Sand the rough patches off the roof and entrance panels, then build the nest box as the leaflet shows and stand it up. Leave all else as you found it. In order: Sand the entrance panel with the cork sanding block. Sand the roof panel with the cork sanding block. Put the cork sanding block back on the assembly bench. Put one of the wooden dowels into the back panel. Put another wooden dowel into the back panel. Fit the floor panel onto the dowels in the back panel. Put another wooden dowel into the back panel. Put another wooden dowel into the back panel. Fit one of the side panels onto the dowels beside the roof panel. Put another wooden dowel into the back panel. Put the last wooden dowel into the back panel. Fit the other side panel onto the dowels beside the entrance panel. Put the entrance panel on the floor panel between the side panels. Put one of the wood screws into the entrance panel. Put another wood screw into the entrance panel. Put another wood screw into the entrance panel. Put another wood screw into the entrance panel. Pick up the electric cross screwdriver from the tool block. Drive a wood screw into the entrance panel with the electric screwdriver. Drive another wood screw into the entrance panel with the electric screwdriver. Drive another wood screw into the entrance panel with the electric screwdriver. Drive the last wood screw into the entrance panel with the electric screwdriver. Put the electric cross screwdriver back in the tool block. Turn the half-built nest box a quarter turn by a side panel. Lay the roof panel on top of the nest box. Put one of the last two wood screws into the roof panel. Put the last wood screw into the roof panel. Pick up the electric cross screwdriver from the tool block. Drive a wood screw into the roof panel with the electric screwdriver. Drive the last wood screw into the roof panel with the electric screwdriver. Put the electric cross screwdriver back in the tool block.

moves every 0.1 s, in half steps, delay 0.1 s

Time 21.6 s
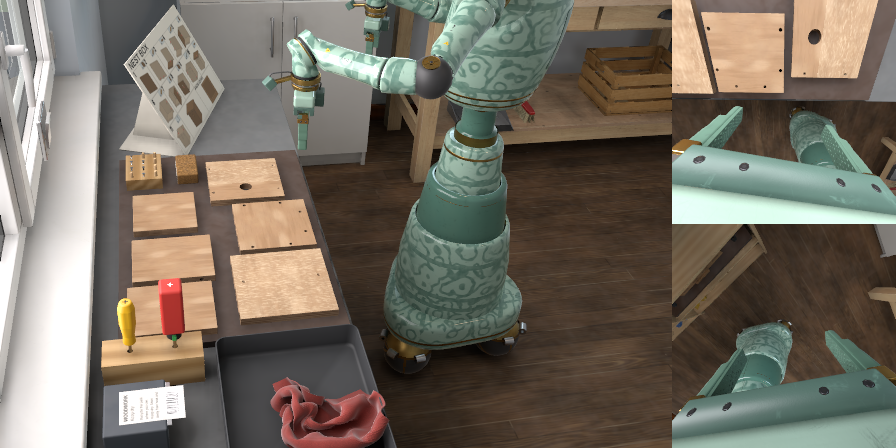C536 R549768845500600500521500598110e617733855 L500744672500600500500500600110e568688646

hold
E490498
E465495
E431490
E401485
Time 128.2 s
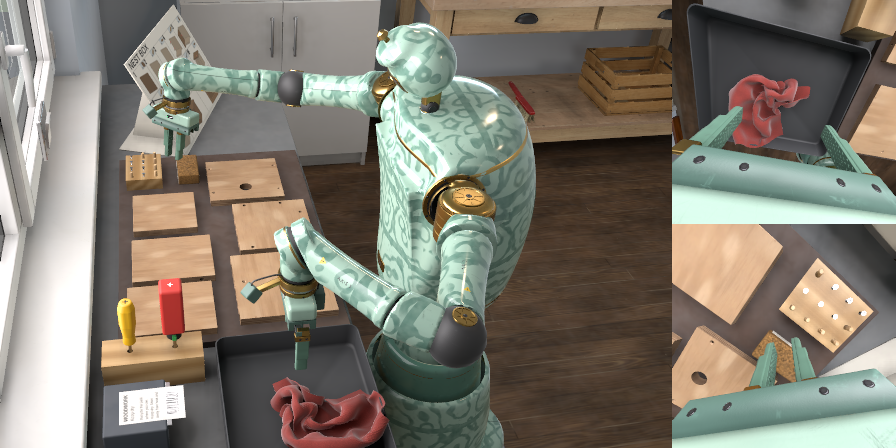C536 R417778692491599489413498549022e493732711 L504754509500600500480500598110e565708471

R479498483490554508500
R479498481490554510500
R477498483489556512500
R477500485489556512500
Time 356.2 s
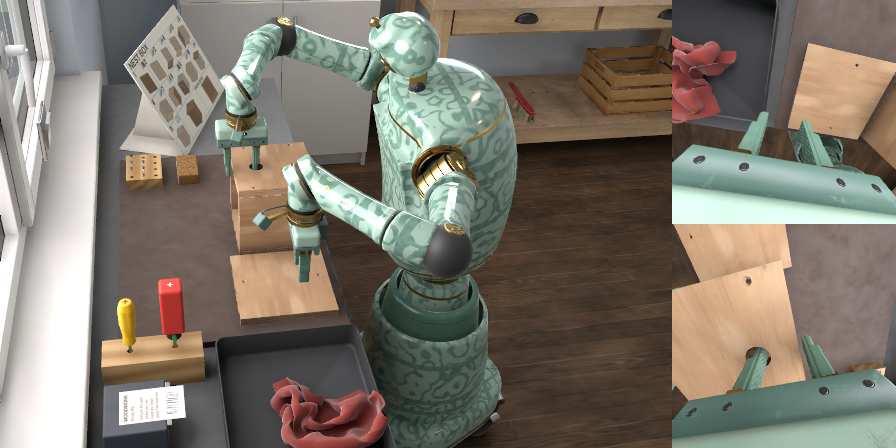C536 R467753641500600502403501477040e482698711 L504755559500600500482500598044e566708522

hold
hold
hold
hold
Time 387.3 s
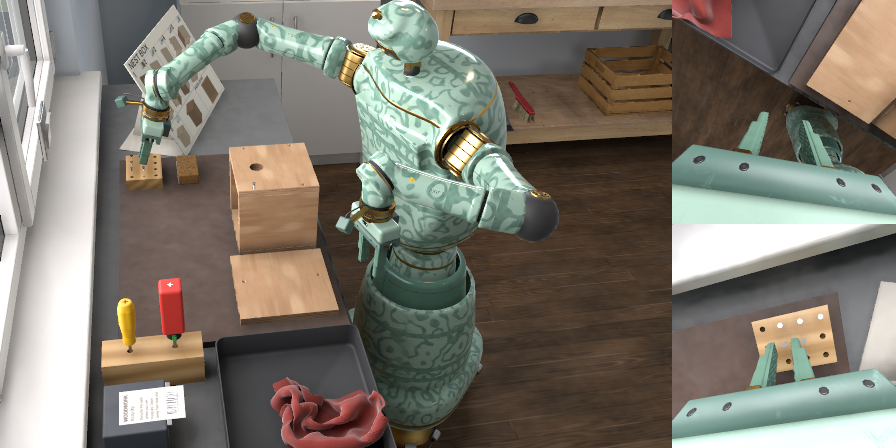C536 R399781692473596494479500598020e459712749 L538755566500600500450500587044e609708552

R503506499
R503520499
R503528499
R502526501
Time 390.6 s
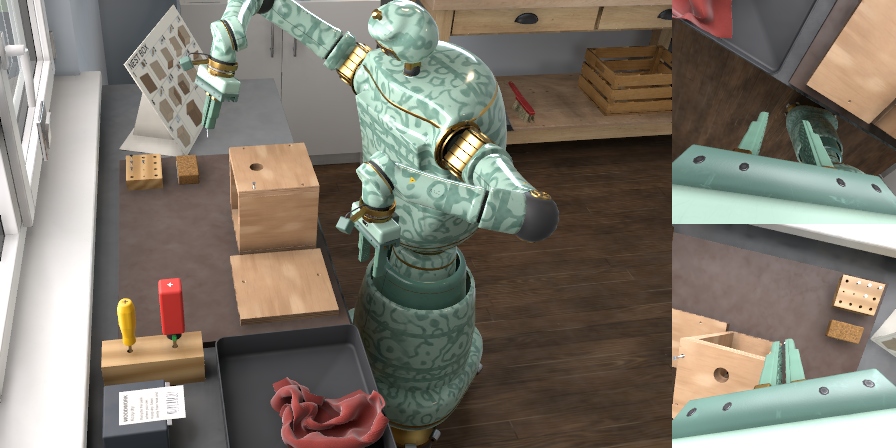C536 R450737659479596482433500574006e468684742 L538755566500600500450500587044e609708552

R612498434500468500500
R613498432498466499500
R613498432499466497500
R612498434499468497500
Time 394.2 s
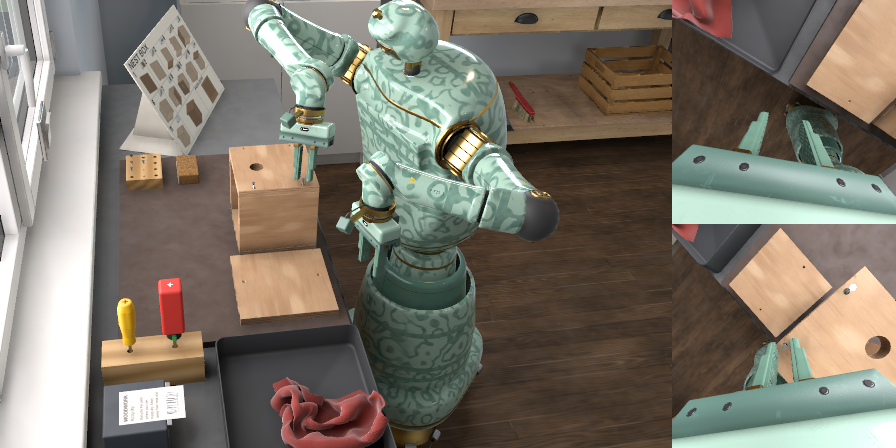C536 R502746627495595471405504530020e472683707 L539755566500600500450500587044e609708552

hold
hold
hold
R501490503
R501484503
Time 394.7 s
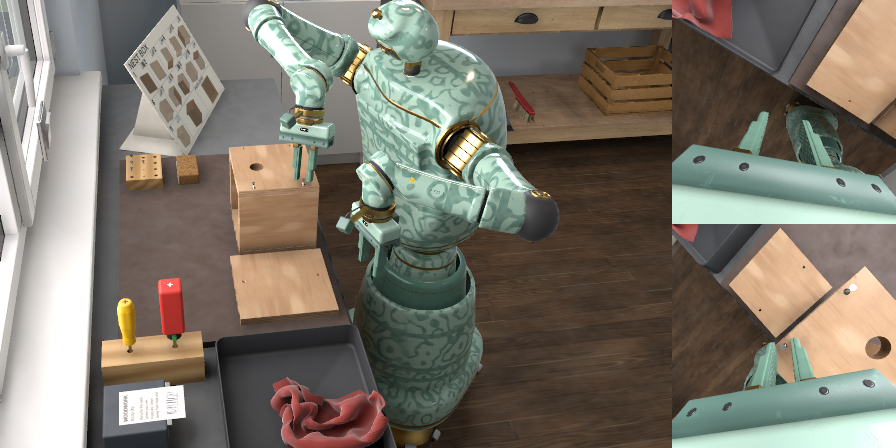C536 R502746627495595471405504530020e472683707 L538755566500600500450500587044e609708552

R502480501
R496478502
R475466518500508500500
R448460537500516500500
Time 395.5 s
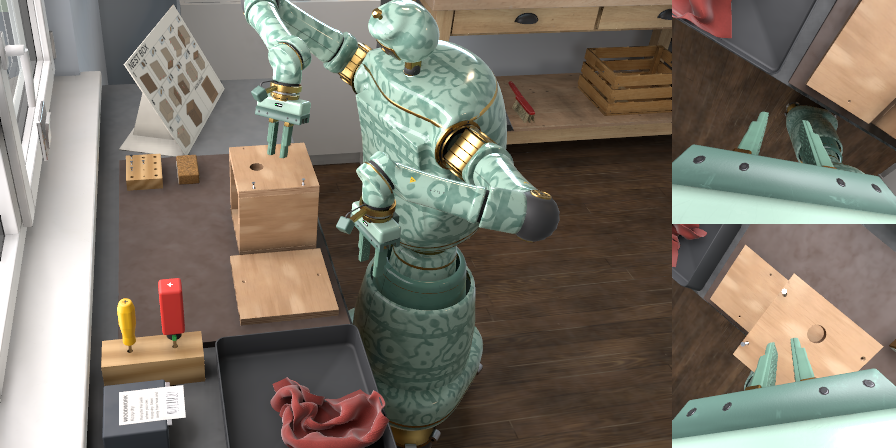C536 R484738639490595472411504546020e470681722 L538755566500600500450500587044e609708552

R395514570502530501500
R394514572502530501500
R394516572502530501500
R395514570503530502500
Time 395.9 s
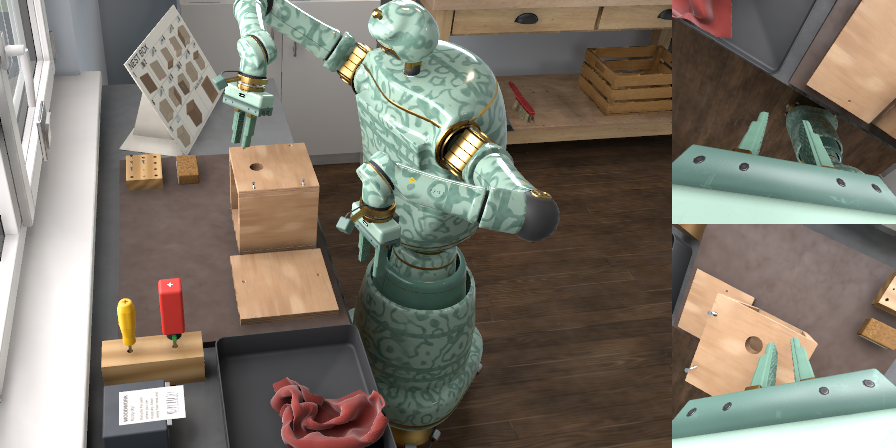C536 R459742656484596476425504566020e466687742 L538755566500600500450500587044e609708552

R395514570503530502500
R395514570502530501500e500520547
R395516570502530501500
R395514570502530501500
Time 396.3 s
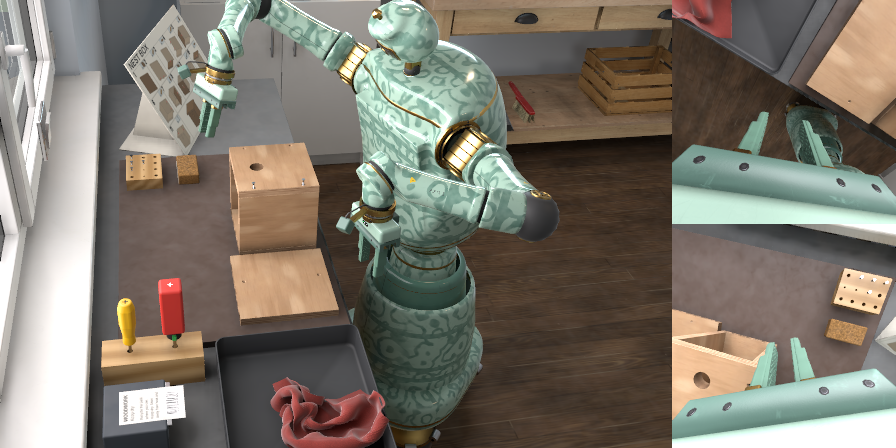C536 R441745669479596481439503579020e466691750 L539755566500600500450500587044e609708552

R394514572502532501500
R397514571502532501500
R397514571502530501500
R398516570502530501500
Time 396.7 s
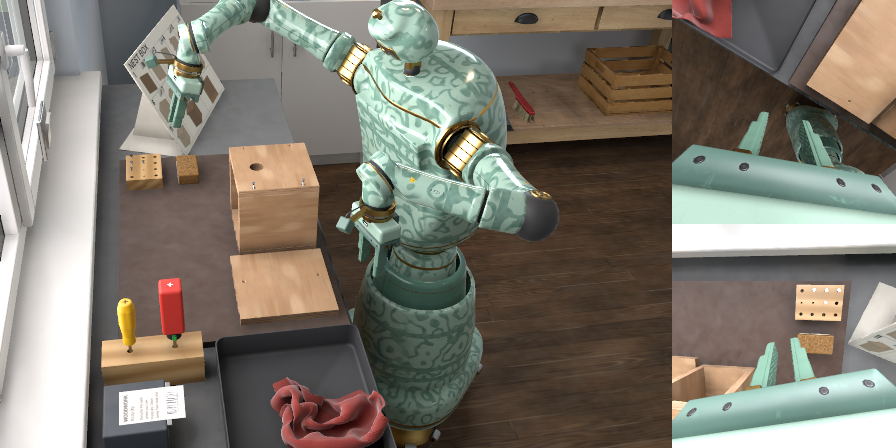C536 R417748686476596488460502592020e465697756 L539755566500600500450500587044e609708552

R402532567502528501500
R411552559503526502500e489526491
R435582543502518504500e485534494
R461606523501510503500e488544497
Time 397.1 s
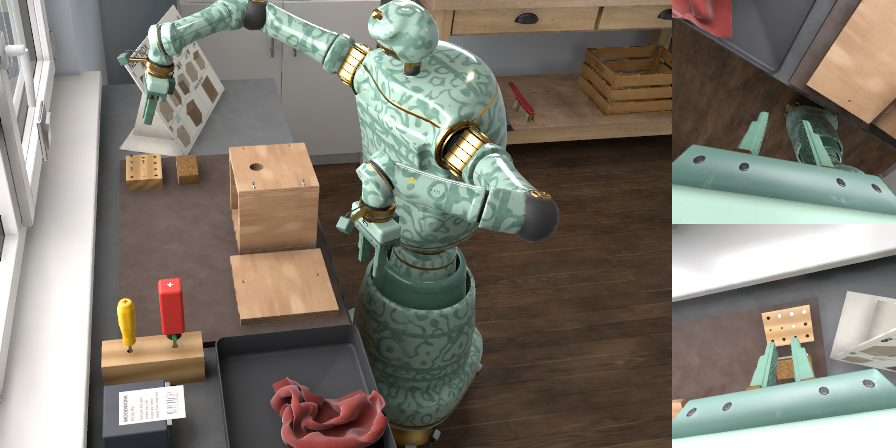C536 R400757697474596493476500597020e463701756 L538755566500600500450500587044e609708552

R483618509e488546497
R495614501501502503500e489548496
R501574498e494532499
R503526499
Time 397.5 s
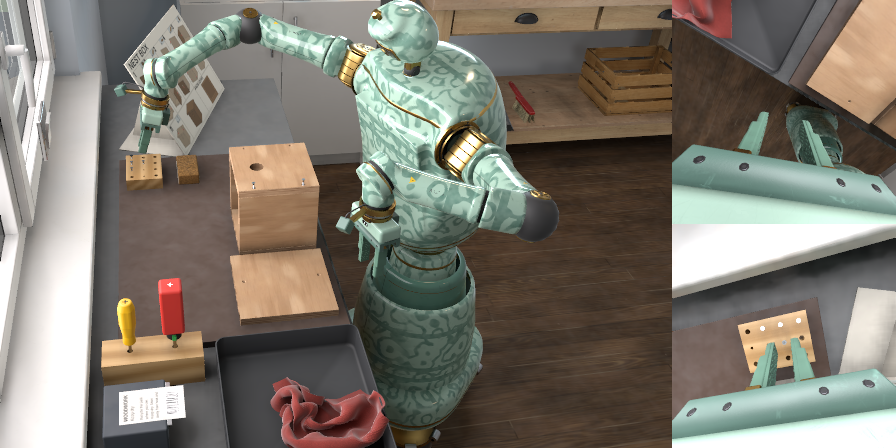C536 R397780699474596495479499598020e460711755 L538755566500600500450500587044e609708552

R503502499
hold
hold
hold
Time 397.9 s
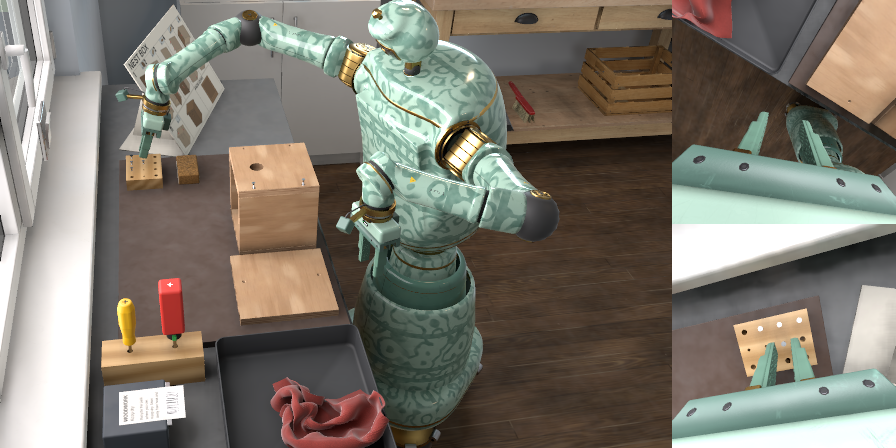C536 R397781699473596494478500598020e460712755 L538755566500600500450500587044e609708552

R501498498
R499498497
hold
hold
hold
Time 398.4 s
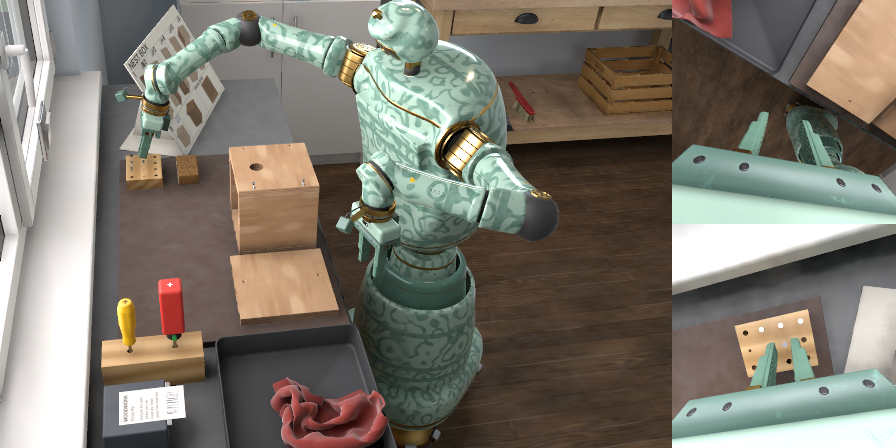C536 R397781699473596494478500598020e460712754 L538755566500600500450500587044e609708552

R502512501
R503528502498500499500
R502530501
R502522501
R500510500
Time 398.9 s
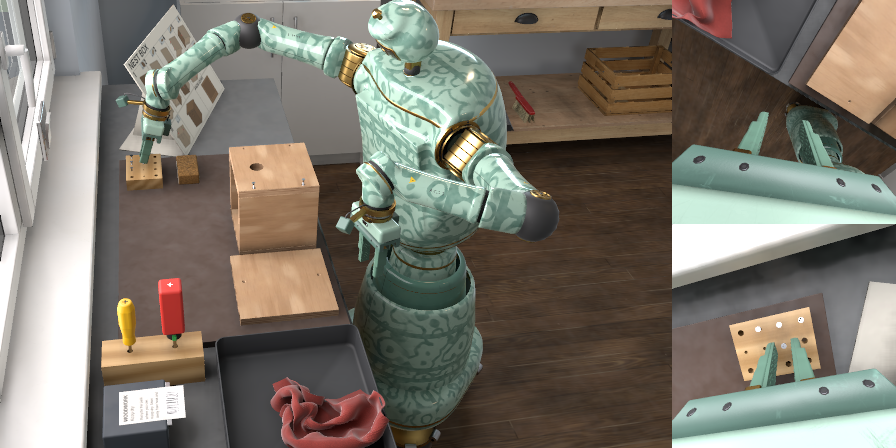C536 R397786699474596494478500598020e460714754 L538755566500600500450500587044e609708552

hold
hold
R502498501500500500480
hold
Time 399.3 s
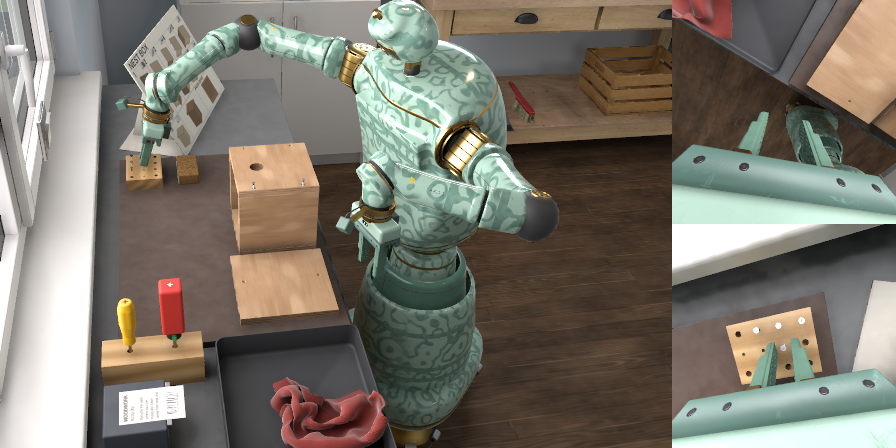C536 R397787699473596494478500598019e460715754 L538755566500600500450500587044e609708552

hold
hold
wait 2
R502482501
R502466501
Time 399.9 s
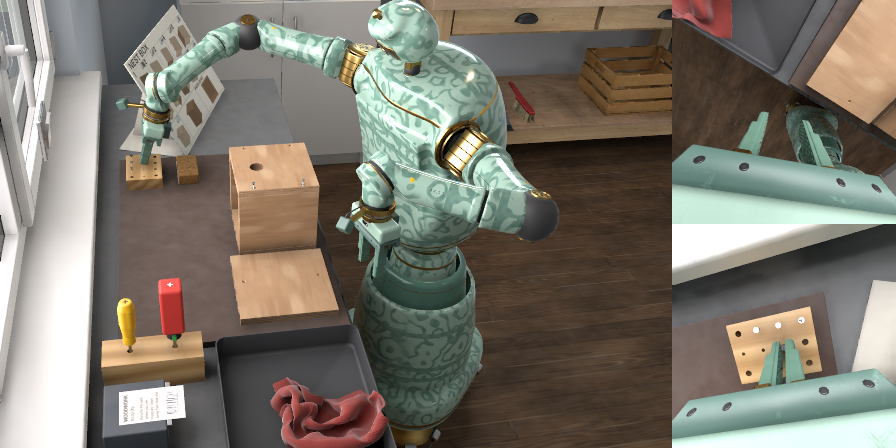C536 R397786699473596494478500598006e460715754 L538755566500600500450500587044e609708552

R502458501
R505456499500498500500
R528440491500488500500
R557426483500474500500e517466531
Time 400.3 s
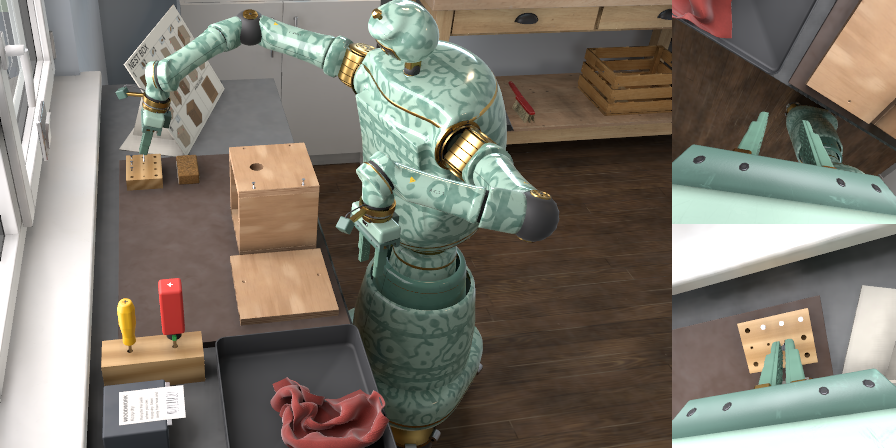C536 R399776698473596492475501597006e461711757 L538755566500600500450500587044e609708552

R585428474502460501500e520466537
R604440466502452501500e521476536
R610448463501448498500e520480533
R612448464501446498500
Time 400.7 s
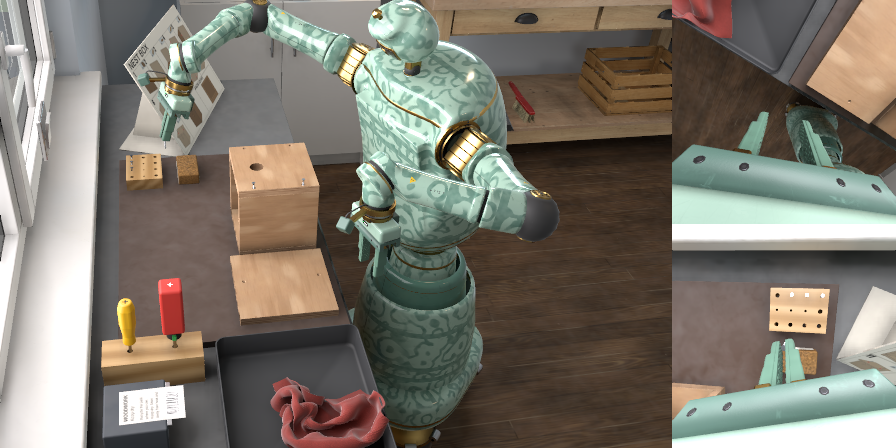C536 R416764692475596486450500587006e465706763 L539755566500600500450500587044e609708552

R615448464501446498500
R616448465501446498500
R615448464501446498500
R615446464500446500500
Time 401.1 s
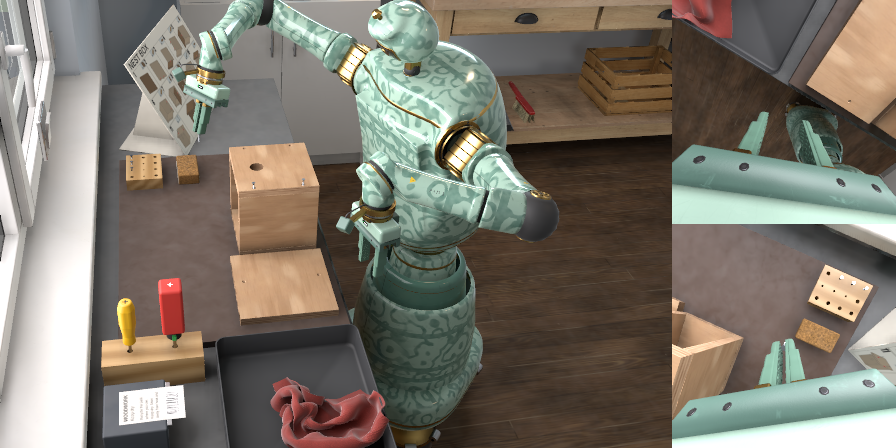C536 R442752684484596477418500558006e468701767 L539755566500600500450500587044e609708552

R616448465500446500500
R615448466501446498500
R615448466501446498500
R616448465501446498500e505456468
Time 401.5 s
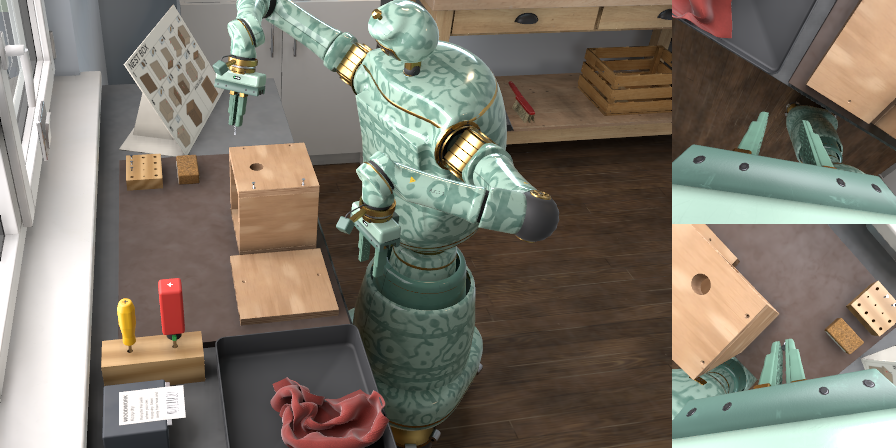C536 R465741676493596473403500523006e469695764 L538755566500600500450500587044e609708552

R615448466500446500500
R613454467500448500500
R598494472501454498500
R576532478499464497500
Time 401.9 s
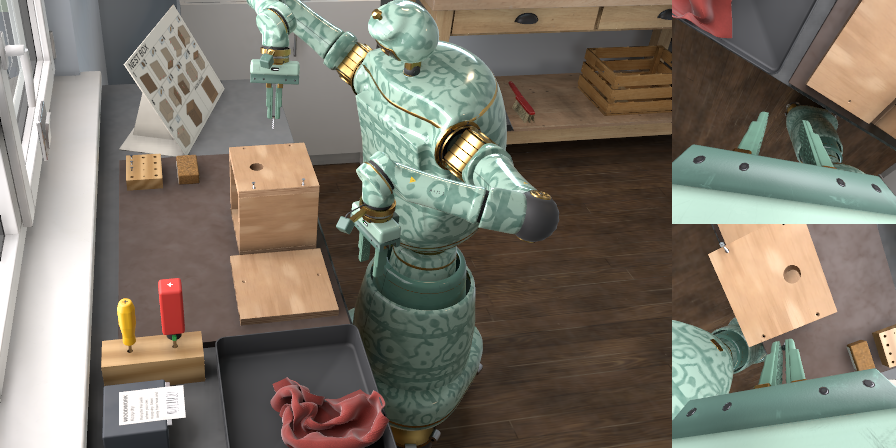C536 R487734669503596473401499487006e469687755 L539755566500600500450500587044e609708552

R542534488499480497500
R516514496498492499500
hold
hold
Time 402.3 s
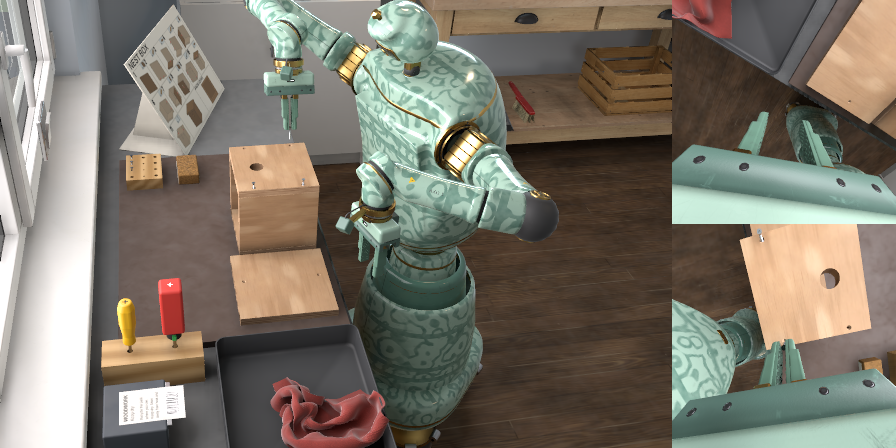C536 R492738668506596473402500478006e468688752 L538755566500600500450500587044e609708552

hold
hold
R503512499498500499500
R504520500497500498500
R503516502
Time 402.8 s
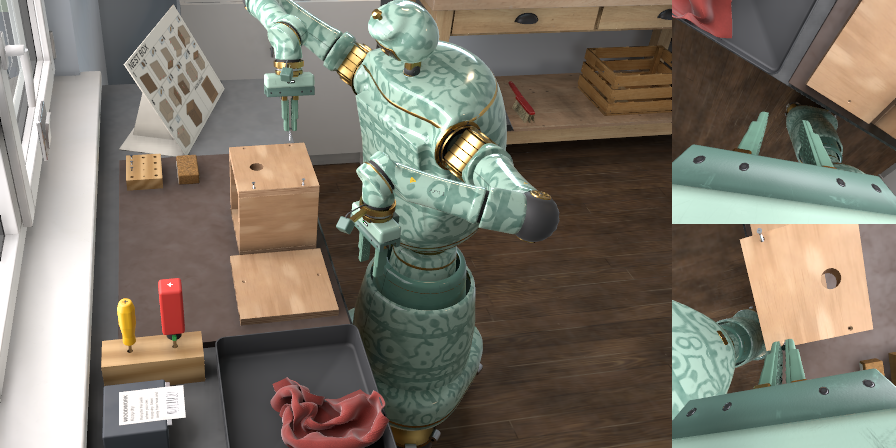C536 R493740668507596472402501478006e467690752 L539755566500600500450500587044e609708552

hold
hold
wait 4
R499500502
hold
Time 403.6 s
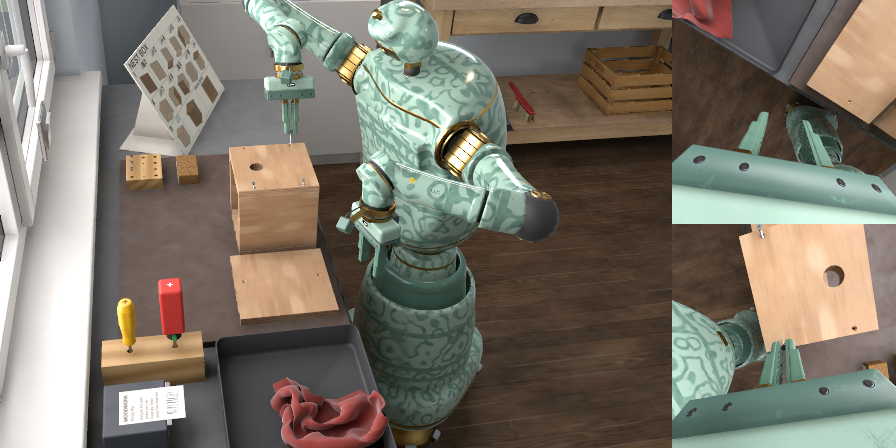C536 R493741668507595471402501478006e467691753 L539755566500600500450500587044e609708552

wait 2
R502500501
R503504502
R502508501
R502510501
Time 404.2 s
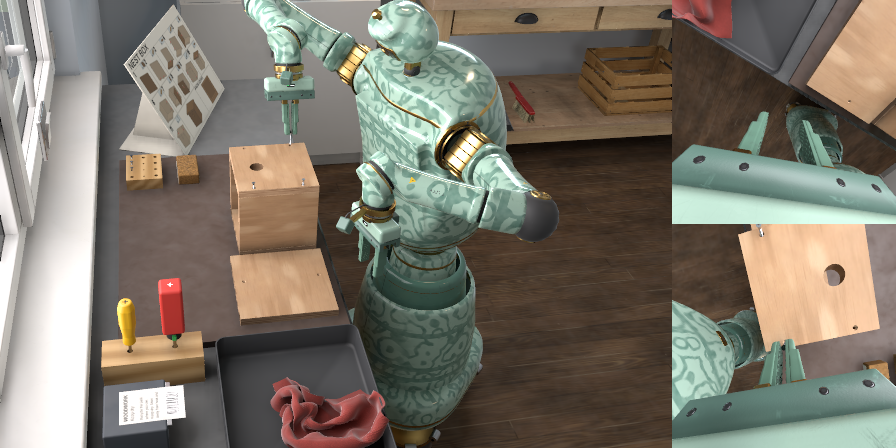C536 R493742668507595471402501478006e466691753 L539755566500600500450500587044e609708552

R502508501
hold
hold
hold
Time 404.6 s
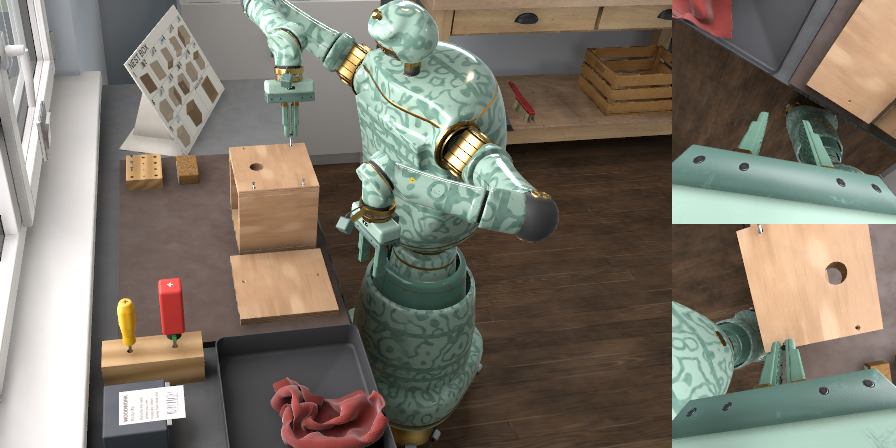C536 R493743668507595471402501478006e466692753 L539755566500600500450500587044e609708552

R500508500
R500518500500500500514
hold
hold
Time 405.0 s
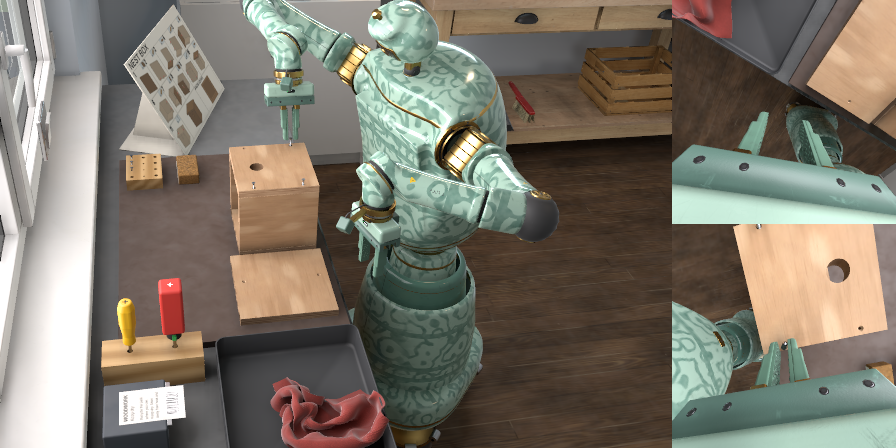C536 R493745668507596471402501478020e466693753 L538755566500600500450500587044e609708552

R502498501
hold
hold
R500492500
R500484500
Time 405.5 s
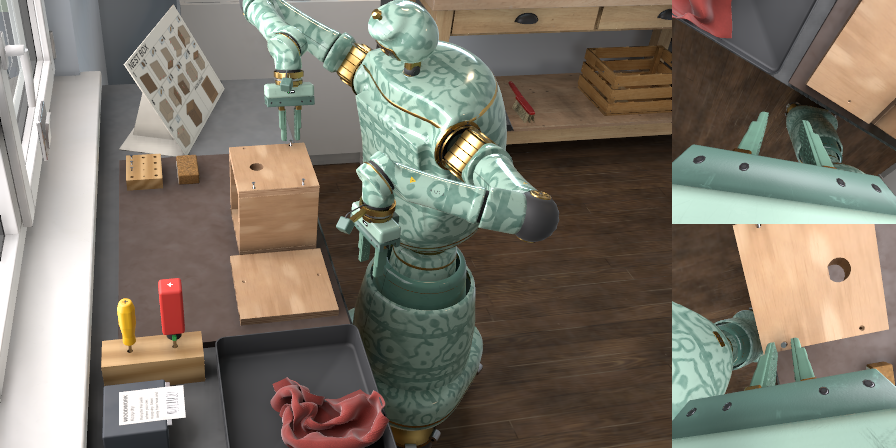C536 R493745668507595471402501478020e466693753 L538755566500600500450500587044e609708552

R502480501
R496480502500502500500
R470476508500514500500
R439478513501528498500
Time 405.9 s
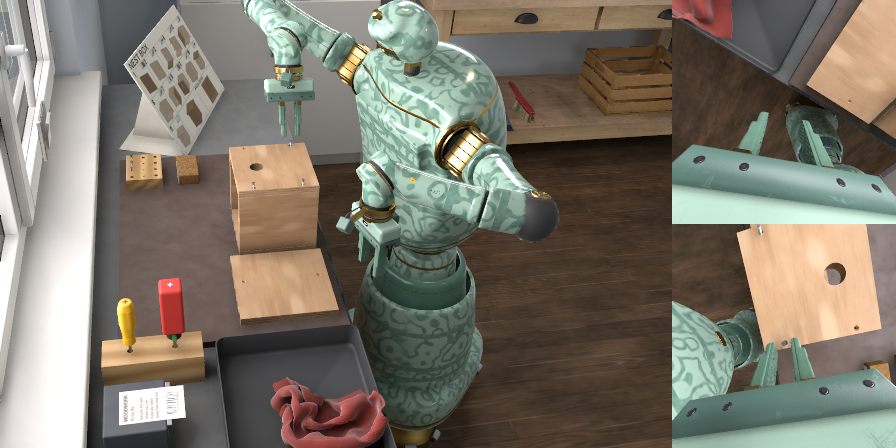C536 R492741668507595471402501480020e467691754 L539755566500600500450500587044e609708552

R408502518501540498500
R391532519500546500500
R383548521500550500500
R382548523502552501500e497528524
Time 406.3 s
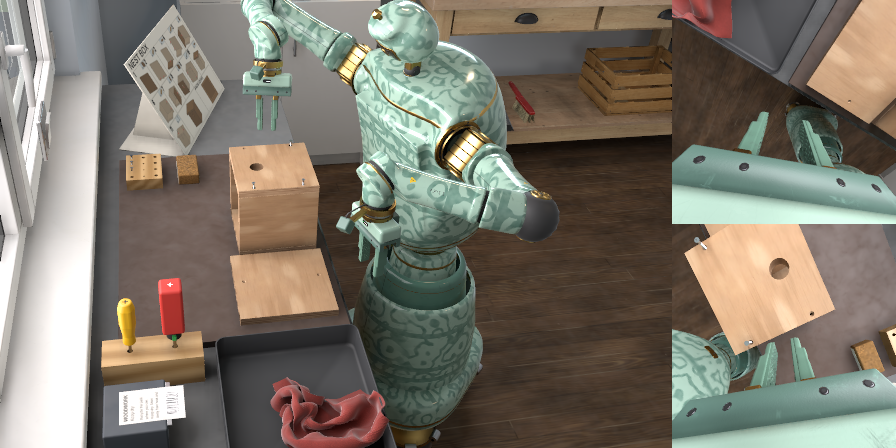C536 R473744672499596470400502509020e467697761 L539755566500600500450500587044e609708552

R381548524502554501500e498522515
R383548524502552501500
R383550524502552501500
R381548524499552502500
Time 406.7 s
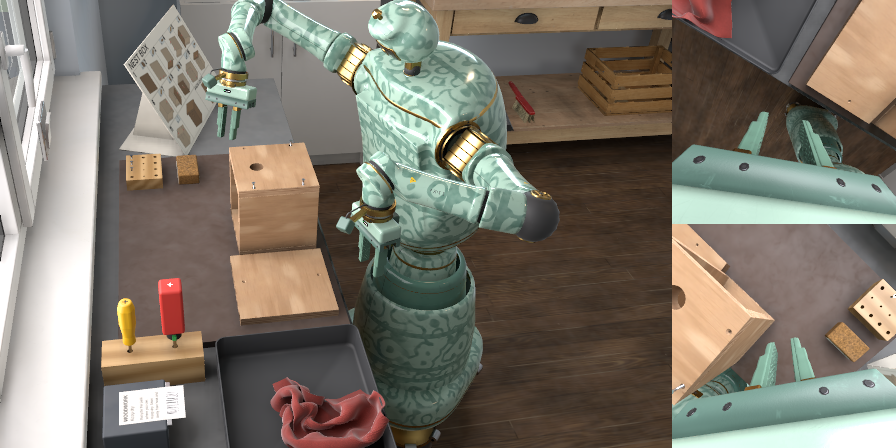C536 R451753676490596474409502541020e466700763 L539755566500600500450500587044e609708552

R382548525499552502500
R384548527502552501500
R383548524502552501500
R383548524502552501500
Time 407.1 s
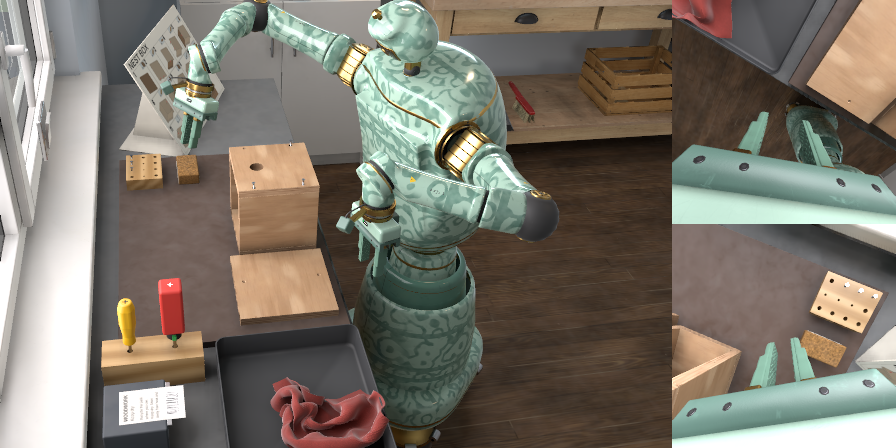C536 R427763682481596480430501571020e464705761 L539755566500600500450500587044e609708552

R385548525499552502500
R385550525499552502500e482518448
R396558522499548502500
R415560517501540503500
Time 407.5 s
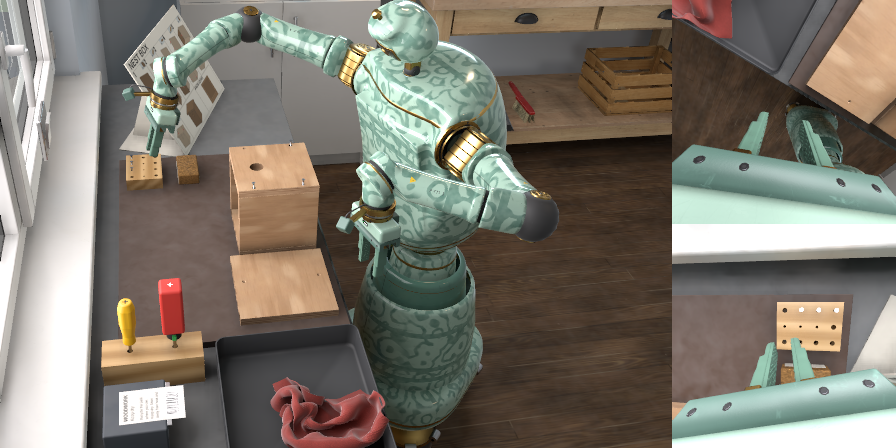C536 R400775688475596490465501594020e459711748 L538755566500600500450500587044e609708552

R450542510501524503500
R482514503
hold
hold
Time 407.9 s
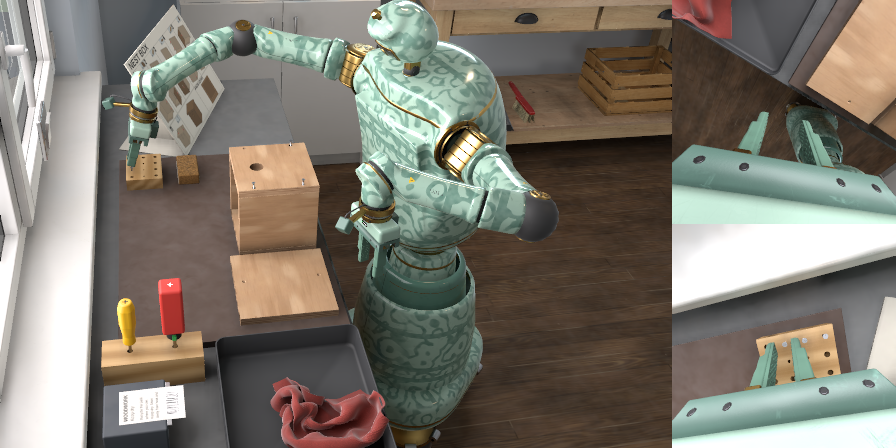C536 R391782690474596494479500598020e457714743 L538755566500600500450500587044e609708552

hold
hold
hold
R501498498
hold
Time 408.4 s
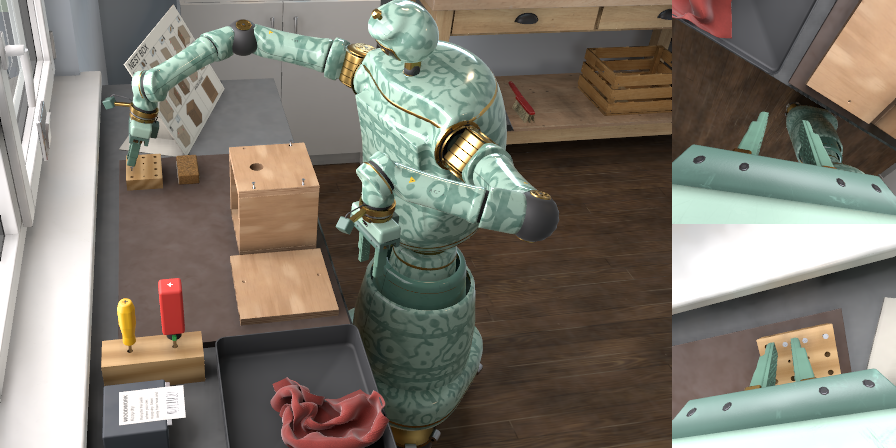C536 R391782690473596494479500598020e457714743 L538755566500600500450500587044e609708552

hold
hold
R501512503
R500524504
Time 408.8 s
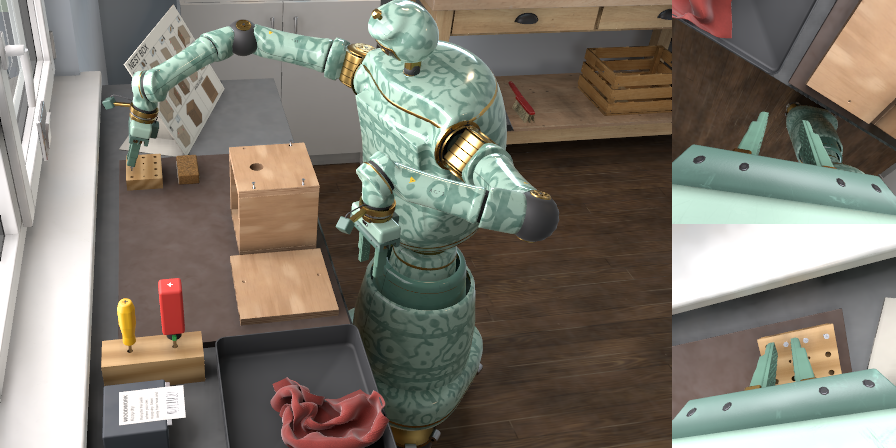C536 R391783690473596494479500598020e457714743 L539755566500600500450500587044e609708552

R500528504
R501520503
R502510501
hold
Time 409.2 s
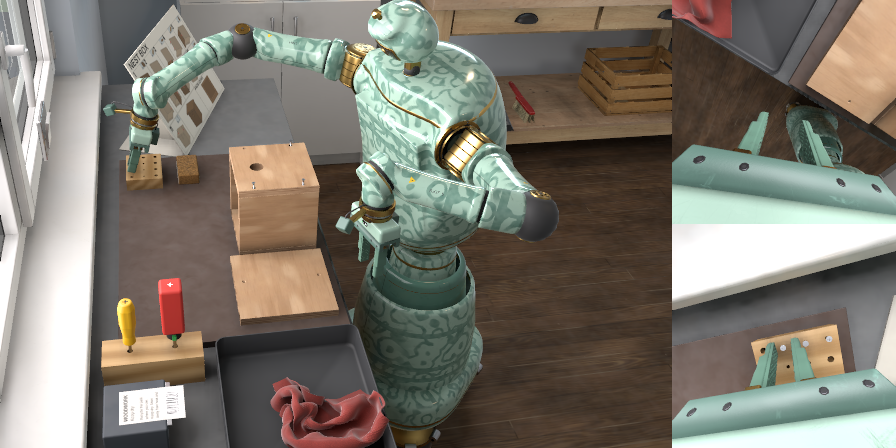C536 R391787690473596494479500598020e457717743 L538755566500600500450500587044e609708552

hold
R500498500500500500480
hold
hold
hold
